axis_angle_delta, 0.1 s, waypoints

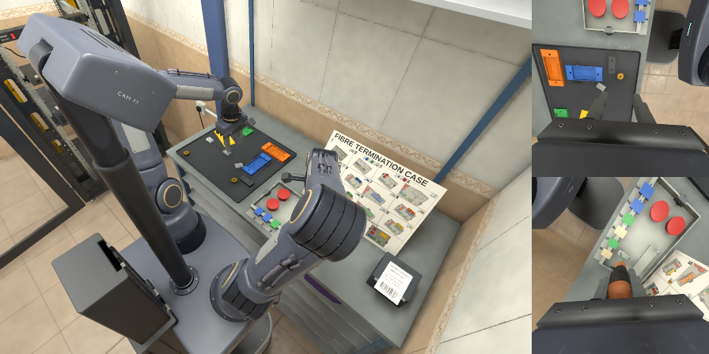R 379 -145 190, 0 1 -100, 76 65 1, 29. L 383 220 233, -1 0 -100, -100 0 1, 46. Base. Camera -74 -364 902, 48 44 -76, 69 -72 2

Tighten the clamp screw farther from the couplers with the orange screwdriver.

right position: 3.0 0.1 0.5; rotation: -0.84 0.17 0.51 1.2; gripper: 0.0
left position: 0.0 0.0 0.0; rotation: 0.48 0.39 0.79 0.4
base: 0.0 0.0 0.0
